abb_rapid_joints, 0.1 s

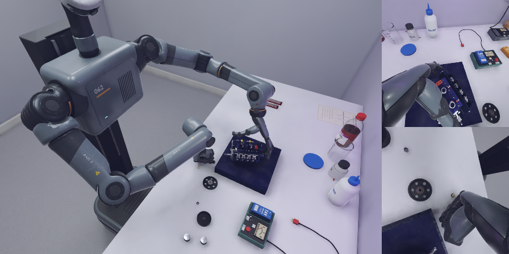R joints 44 14 -57 88 -140 84 35, 460 135 31, 62 46 -63, -56 -30 -77, 0, tips 24 44 81, 23 47 124, 6 44 75, -13 40 67. L joints 35 58 -31 80 -99 70 -141, 586 209 121, -32 -54 -78, -87 -14 46, 96, tips 17 37 106, 32 -130 106, 6 -131 108, -20 -131 104. Torso joints 650. Camera 672 -424 832, -35 61 -71, 87 50 0
T_ROB_R: MoveAbsJ [43.7,13.8,-56.9,88.2,-140.2,83.7,34.7], vmax, fine, tool0;
T_ROB_R: g_MoveTo 0.0;
T_ROB_R: Set_thumb [23.8,43.6,80.6];
T_ROB_R: Set_index [23.5,47.1,123.8];
T_ROB_R: Set_middle [5.6,44.0,75.2];
T_ROB_R: Set_ring [-13.1,39.8,67.3];
T_ROB_L: MoveAbsJ [34.9,57.7,-30.9,80.1,-99.2,70.4,-140.7], vmax, fine, tool0;
T_ROB_L: g_MoveTo 96.0;
T_ROB_L: Set_thumb [16.7,37.0,106.1];
T_ROB_L: Set_index [31.8,-130.0,106.3];
T_ROB_L: Set_middle [5.6,-130.7,107.5];
T_ROB_L: Set_ring [-20.5,-130.7,104.3];
Set_torso [650.4];

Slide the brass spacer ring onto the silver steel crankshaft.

T_ROB_R: MoveAbsJ [43.8,13.5,-57.1,87.1,-141.0,83.0,35.0], vmax, fine, tool0;
T_ROB_R: Set_thumb [24.5,45.1,81.2];
T_ROB_R: Set_index [23.3,46.3,124.0];
T_ROB_R: Set_middle [5.6,43.7,75.4];
T_ROB_R: Set_ring [-13.0,39.8,67.2];
T_ROB_L: MoveAbsJ [34.3,56.7,-31.9,80.3,-100.3,68.7,-140.1], vmax, fine, tool0;
T_ROB_L: Set_thumb [16.9,37.0,106.6];
T_ROB_L: Set_index [31.8,-130.1,106.3];
T_ROB_L: Set_middle [5.6,-130.0,107.6];
T_ROB_L: Set_ring [-20.7,-130.9,104.2];
